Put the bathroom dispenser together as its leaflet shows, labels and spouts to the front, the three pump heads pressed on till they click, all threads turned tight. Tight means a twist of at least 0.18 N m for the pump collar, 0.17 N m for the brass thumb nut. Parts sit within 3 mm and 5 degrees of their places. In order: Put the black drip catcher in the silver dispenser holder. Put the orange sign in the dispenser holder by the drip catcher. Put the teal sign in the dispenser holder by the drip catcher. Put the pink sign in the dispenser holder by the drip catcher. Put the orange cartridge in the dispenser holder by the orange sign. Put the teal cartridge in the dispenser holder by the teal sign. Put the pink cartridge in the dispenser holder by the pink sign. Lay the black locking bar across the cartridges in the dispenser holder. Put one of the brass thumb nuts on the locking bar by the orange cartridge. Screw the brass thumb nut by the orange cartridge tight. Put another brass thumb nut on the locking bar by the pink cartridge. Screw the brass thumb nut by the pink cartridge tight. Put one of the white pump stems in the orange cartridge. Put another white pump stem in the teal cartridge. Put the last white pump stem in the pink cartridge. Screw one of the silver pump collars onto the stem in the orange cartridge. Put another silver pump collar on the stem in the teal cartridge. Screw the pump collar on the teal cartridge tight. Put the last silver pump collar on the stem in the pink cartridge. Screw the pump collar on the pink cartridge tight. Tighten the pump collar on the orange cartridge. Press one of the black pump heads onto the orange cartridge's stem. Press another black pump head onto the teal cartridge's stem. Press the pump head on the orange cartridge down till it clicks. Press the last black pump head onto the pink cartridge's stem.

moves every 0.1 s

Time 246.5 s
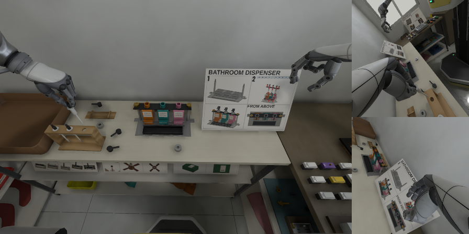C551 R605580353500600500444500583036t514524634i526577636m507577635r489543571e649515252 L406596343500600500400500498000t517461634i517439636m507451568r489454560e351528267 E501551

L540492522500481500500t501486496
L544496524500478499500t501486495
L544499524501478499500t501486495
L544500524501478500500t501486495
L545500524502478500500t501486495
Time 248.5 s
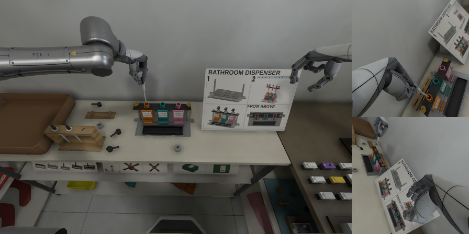C551 R605581353500600500444500583036t514524634i526577636m507577635r489543571e649515251 L464596378500600500449500414000t517461634i517439636m507451568r489454560e374542309 E501551

L498500499t501486496
Lt501486496
Lt501486495
hold
hold
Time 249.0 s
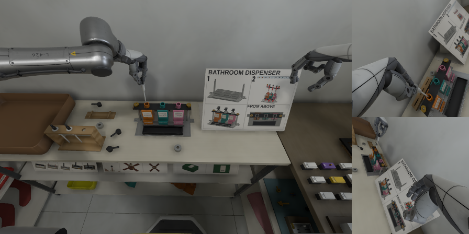C551 R605581353500600500444500583036t514524634i526577636m507577635r489543571e649515251 L464597378500600500449500414000t517461634i517439636m507451568r489454560e374542309 E501551

L499500498499500500500
L499501498
L499504499
L499506499t501486496
L499507499t501486496
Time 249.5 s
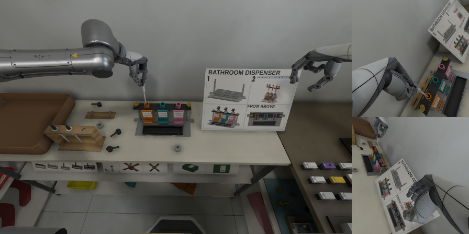C551 R605581353500600500444500583036t514524634i526577636m507577635r489543571e649515251 L464599378500600499449499414000t517461634i517439636m507451568r489454560e374543309 E501551

L499506499t501486495
Lt501486495
hold
Lt501486495
Lt501486495
L499500499t501486496
L499506499t501486496
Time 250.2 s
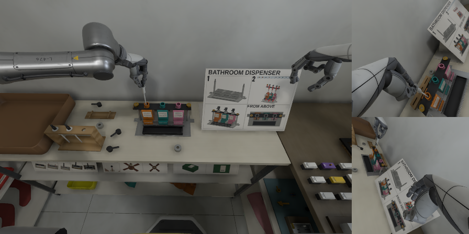C551 R605581353500600500444500583036t514524634i526577636m507577635r489543571e649515251 L464600378500600499449499414000t517461634i517439636m507451568r489454560e374544309 E501551

L499512498t501486496
L499517499t501486495
L499521499
L499523499
L499523499
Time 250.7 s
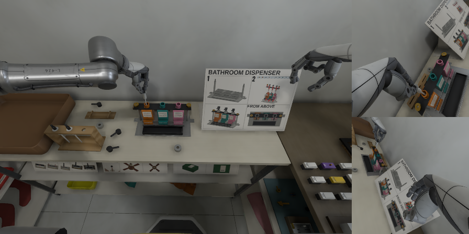C551 R605581353500600500444500583036t514524634i526577636m507577635r489543571e649515251 L464610378500600499449499414000t517461634i517439636m507451568r489454560e375551309 E501551

L499522499e503512502
L499520498
L499516498t501486495
L499514498t501486495
L499512499t501486496
